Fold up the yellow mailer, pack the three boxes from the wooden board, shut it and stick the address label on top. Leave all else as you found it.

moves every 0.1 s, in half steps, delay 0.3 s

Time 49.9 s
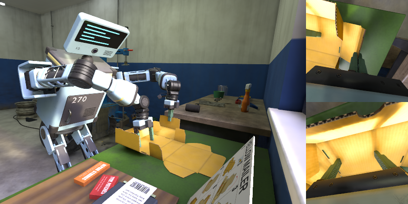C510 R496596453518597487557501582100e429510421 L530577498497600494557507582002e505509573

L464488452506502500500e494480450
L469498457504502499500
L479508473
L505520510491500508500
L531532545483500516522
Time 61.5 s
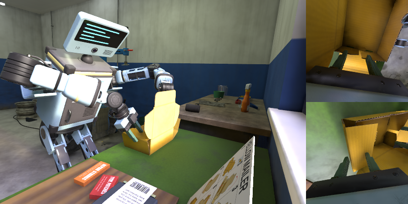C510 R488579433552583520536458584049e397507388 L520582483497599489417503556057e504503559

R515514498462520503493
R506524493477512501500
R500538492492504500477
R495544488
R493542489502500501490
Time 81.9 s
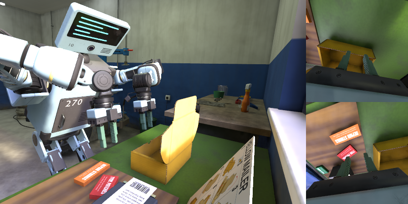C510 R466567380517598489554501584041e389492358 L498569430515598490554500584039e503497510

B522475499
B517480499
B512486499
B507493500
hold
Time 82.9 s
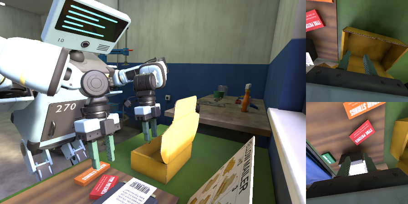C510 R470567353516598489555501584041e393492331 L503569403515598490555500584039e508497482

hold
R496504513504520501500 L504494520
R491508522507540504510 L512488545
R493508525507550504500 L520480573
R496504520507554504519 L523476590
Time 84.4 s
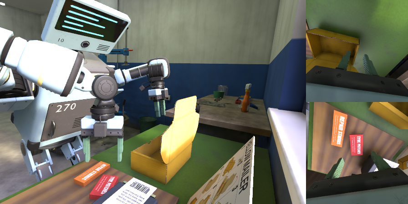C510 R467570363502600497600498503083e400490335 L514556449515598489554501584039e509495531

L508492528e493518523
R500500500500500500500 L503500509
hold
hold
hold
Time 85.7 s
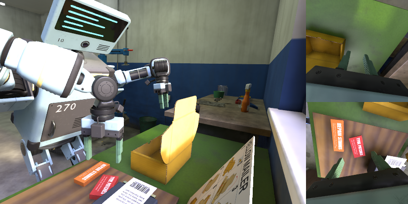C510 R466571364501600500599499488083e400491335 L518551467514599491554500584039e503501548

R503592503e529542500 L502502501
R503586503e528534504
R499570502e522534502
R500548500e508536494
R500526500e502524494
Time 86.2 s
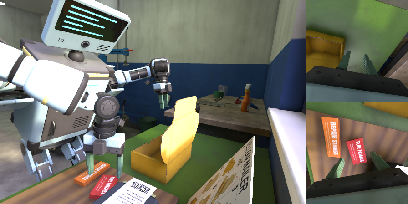C510 R467586364500600499599500488080e404497335 L519551467514599491554500584039e503501548

Re501508498
hold
R500498500500500500466 L500500500
hold
hold
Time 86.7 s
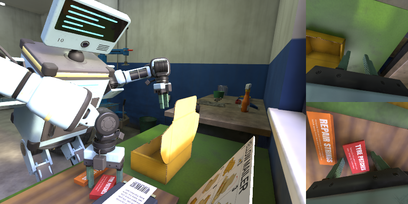C510 R467595364501600499599499488080e407504334 L519551467514599491554500584039e503501548

hold
hold
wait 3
R500454500
R500408500500498500500
R502388501500488500500
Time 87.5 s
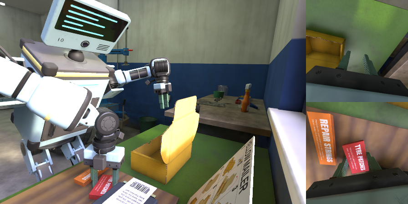C510 R467595364500600500599499488054e407503334 L519551467514599491554500584039e503501548

R505398506499476502500
R522416523499460502500e507464519
R541440544500448500500e535476531
R557468561500442500500e557494540
R567490570500440500500e570510546
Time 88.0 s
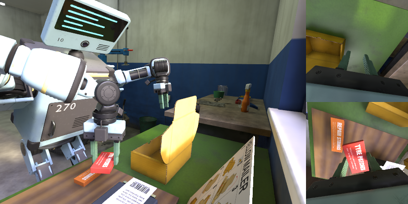C510 R468571365501600499600499501054e402494334 L518551467514599491554500584039e503501548

R571504571500442500500e576516554
R571504571500442500500
R568504572500440500500
R569504575501442498500
R571502576501454498500
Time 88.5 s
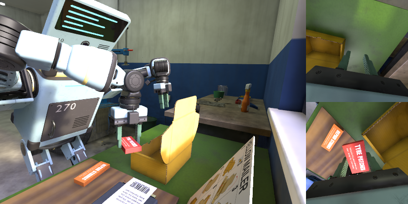C510 R484566382500600499585501552054e417493346 L519551467514599491554500584039e503501548

R571504576499468498500
R575508577499484498500
R573516572
R558546551
R541578525
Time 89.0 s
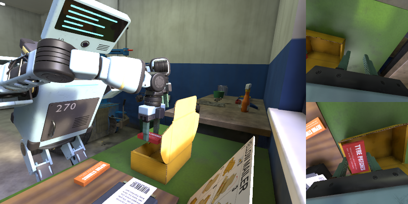C510 R504567402500600499556501583054e435501365 L519551467514599491554500584039e503501548

R524600505501500498500
R509604498
R501588496
R501564498500500500511
R501534498
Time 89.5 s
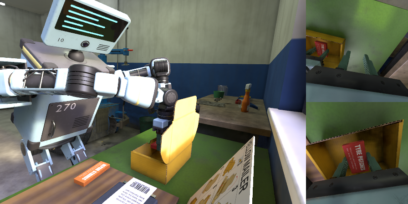C510 R515585411500600499556500583054e445515384 L519551467514599491554500584039e503501548

hold
hold
hold
hold
R500454500
R498408499
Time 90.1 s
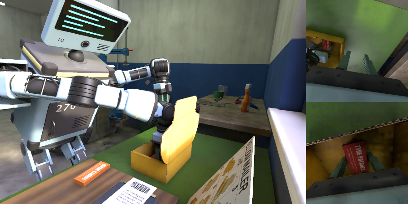C510 R515596411500600499556500583065e445524385 L518551467514599491554500584039e503501548

R496386499
R488394498
R461414484
R432442469500504500503
R420472461500522500500
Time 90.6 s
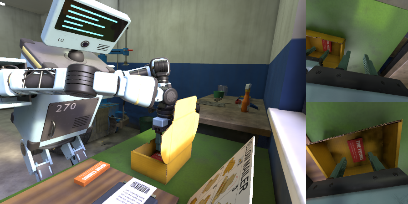C510 R515577411500600499556500583065e445515383 L518551467514599491554500584039e503501548

R419494463499540502500
R420506466501552502500
R422508466502558501500
R423508465502560501500
R423508465501560502503
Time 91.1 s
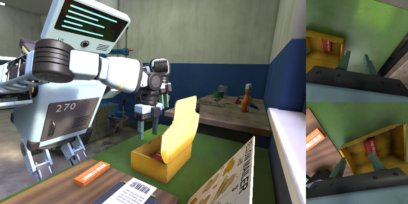C510 R497567403501600499571500570068e435501364 L518551467514599491554500584039e503501548

R423508465501560502500
R425508465499560502500e444474456
R425506465499560502500
R423504465499560502500
R423506465500560500500
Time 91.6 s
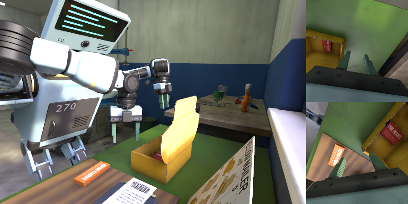C510 R476569394501600499597499522071e420496348 L519551467514599491554500584039e503501548

R426506468500558500500
R441504474501548502500
R458504481501534502500e465490485
R478502489500518500500e481492494
hold
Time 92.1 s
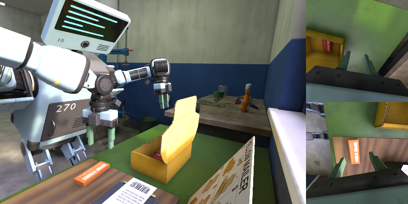C510 R456571385501600499595499469071e404491337 L518551467514599491554500584039e503501548

hold
hold
hold
R501538502
R505574504
R506590502
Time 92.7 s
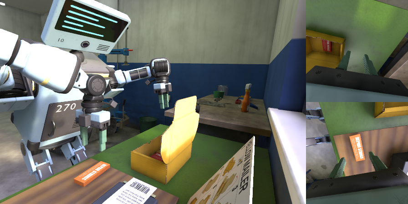C510 R452571383501600499591499458071e399490335 L519551467514599491554500584039e503501548

R504586501500500500497e534540506
R500570500
R500548500
R500526500
hold
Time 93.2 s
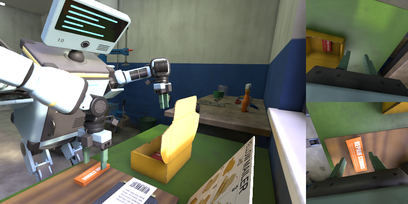C510 R453590384500600499591499458068e406498335 L519551467514599491554500584039e503501548

hold
R500498500500500500468
hold
R500500500
hold
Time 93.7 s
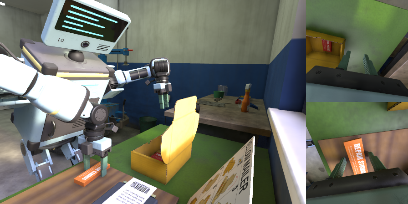C510 R453595384501600499591499458068e408502335 L519551467514599491554500584039e503501548

hold
hold
R500456500
R500412500500498500490
R500400500500484500500
R500414500500470500500e474456503
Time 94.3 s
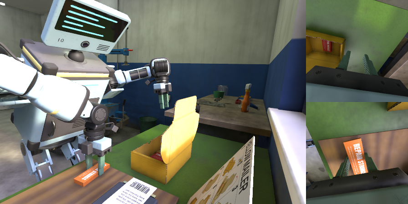C510 R453594384500600499591499458044e408502335 L519551467514599491554500584039e503501548

R510426503500456500500e484464506
R519436506499446502500e497474510
R536456511499442502500
R554474514500442500500
R564492517500442500500
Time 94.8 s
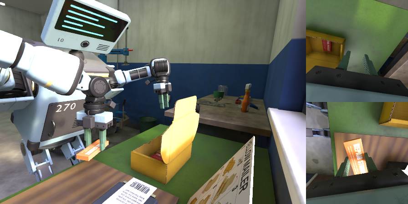C510 R454570384501600499598499482043e401491335 L518551467514599491554500584039e503501548

R565500519500442500500
R565504519500442500500
R565502519501442498500e547516531
R563502519501442498500e548516535
R564502517499442498500e544518534
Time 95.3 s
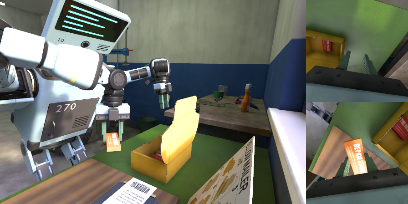C510 R469566388500600499593501536043e410493340 L519551467514599491554500584039e503501548

R566504518499446498500e547520539
R571504519500452500500
R585508523500470500500
R593520526
R575550516
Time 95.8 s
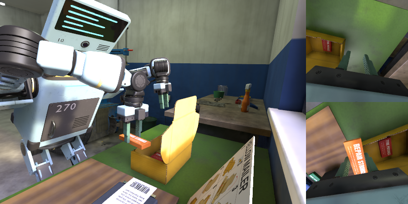C510 R487566393500600499563501578043e423498350 L518551467514599491554500584039e503501548

R547580504
R522600496
R507602496
R502586499
R500560500501500498511
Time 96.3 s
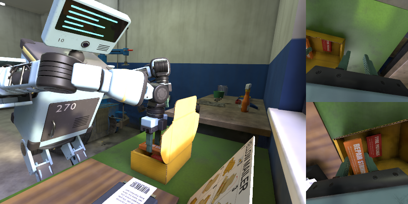C510 R505579397499600499556501583043e437509364 L519551467514599491554500584039e503501548

R500532500
hold
hold
hold
hold
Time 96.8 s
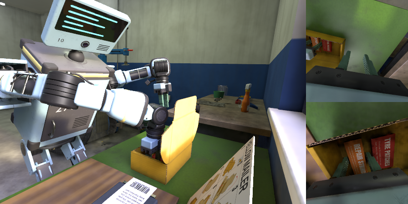C510 R505596396500600499556500583054e438521366 L519551467514599491554500584039e503501548

R498454499e499466498
R498408499
R499384498
R490394493
R474412469
R454438445499500502503
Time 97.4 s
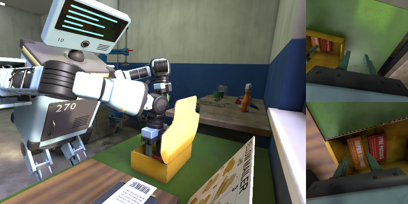C510 R505583396501600499556500583054e437514365 L519551467514599491554500584039e503501548

R439466425
R431488415500500500503e431478423
R430500412500498500500e426486426
R430500414499496502503e424490433
R430502412499496502500
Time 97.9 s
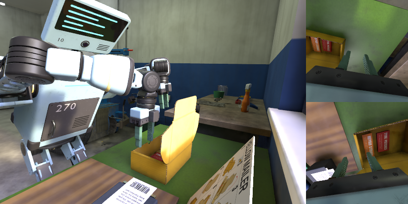C510 R494566384501600499556500583060e427502353 L518551467514599491554500584039e503501548

R436502408500496500500
R445504404500494500500
R453508400499494502505
R459510398499494502500e440508470
R462510397499496502503
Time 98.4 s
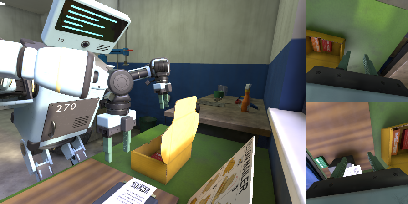C510 R476566360501600499553500585063e406501335 L518551467514599490554500584039e503501548

R464508395500496500500
R464510395500494500500
R465510394500494500500
R466510398498496499500e470508489
R472510419498496501500e477508493
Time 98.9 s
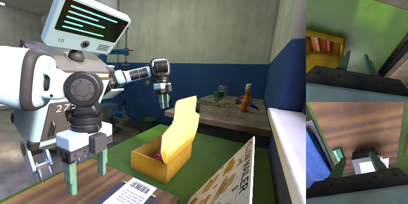C510 R465569332501600500548500587071e390504326 L518551467514599491554500584039e503501548

R482504442e487508496
R488504469e494502498
R497500489e494498500
hold
R500500500500500500500
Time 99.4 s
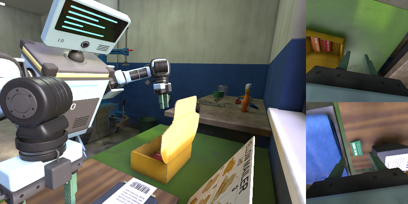C510 R457571311500600499545501589071e382508323 L518551467514599491554500584039e503501548

hold
R502506501
R503538503
R503570505500500500497
R501588504
R501586502
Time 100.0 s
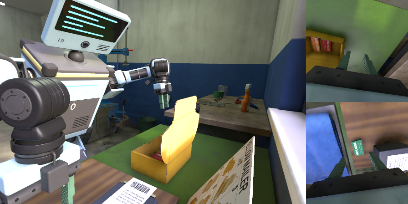C510 R457572310500600499545501589071e382508323 L518551467514599491554500584039e503501548

R502570501
R502548501
R500524500e504504501
R500508500
hold
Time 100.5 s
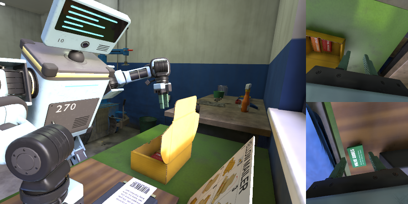C510 R458593311500600499545501589068e385517323 L519551467514599491554500584039e503501548

R500500500500500500467
hold
hold
hold
hold
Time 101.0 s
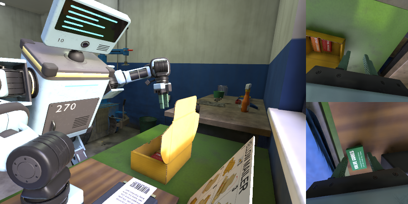C510 R458595311500600499545501589053e385518323 L519551467514599491554500584039e503501548

hold
R500478500
R500450500
R500420500
R499402502
R504396514500502500500
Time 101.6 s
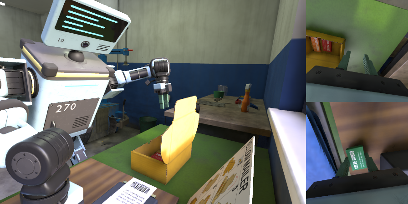C510 R458591311500600499545501589044e385517323 L519551467514599491554500584039e503501548

R509406532e502456507
R521438563500504500500e514462510
R530474588e528474512
R534496602501504502500
R536500605502506501500
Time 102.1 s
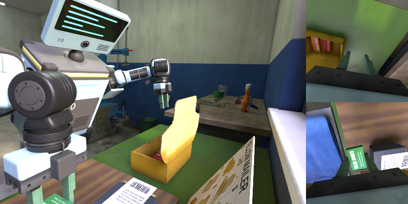C510 R459567316501600499546501589044e382507323 L518551467514599491554500584039e503501548

R536502605502506501500
R534502602500504500500
R536502603500504500500e555488527
R540502604501506498500e561488533
R547502600e569488541
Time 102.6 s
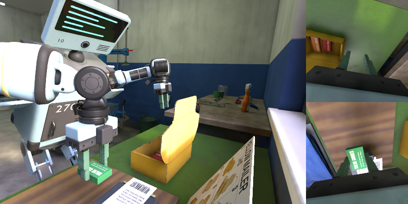C510 R469566343500600499551501586044e393503328 L518551467514599491554500584039e503501548

R553504595502504501500
R560502591502506501500
R564502588
R565500588501502498500
R564502588e570504573
